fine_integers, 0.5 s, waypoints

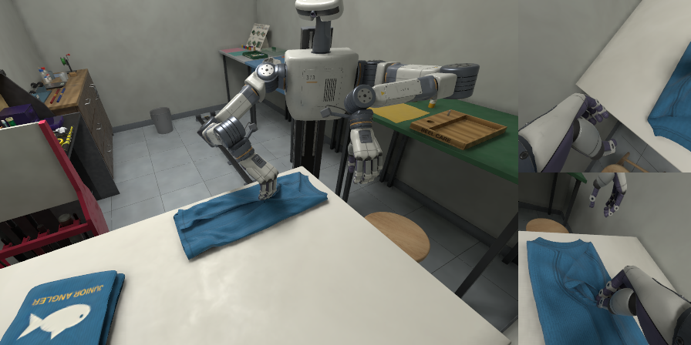R 581 -228 853, 0 0 -100, 45 89 0, 0, tips 15 42 126, 22 50 125, 2 50 127, -13 47 122, -28 49 110. L 561 44 903, 0 0 -100, -100 -8 0, 42, tips 15 -18 124, 21 -75 126, 4 -76 125, -12 -76 122, -27 -78 109. Base. Camera 1184 -205 1362, -81 -6 -58, -4 100 -5
58058,-22828,85339,7292,30536,-36,0,1479,4190,12565,2239,4958,12547,237,5034,12711,-1260,4731,12192,-2776,4899,10950,56086,4433,90322,-23032,21358,-17,4193,1497,-1846,12447,2126,-7514,12568,368,-7564,12539,-1250,-7610,12177,-2738,-7770,10896,0,0,0

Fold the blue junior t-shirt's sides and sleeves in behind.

57975,-22980,85019,7203,30226,1732,0,1646,6427,11727,1984,3735,12070,422,4154,12276,-1261,4741,12194,-2757,4942,10869,56086,4436,90324,-23060,21351,12,4206,1492,-1884,12414,2129,-7452,12521,364,-7561,12544,-1252,-7592,12174,-2726,-7805,10872,-9,-4,0
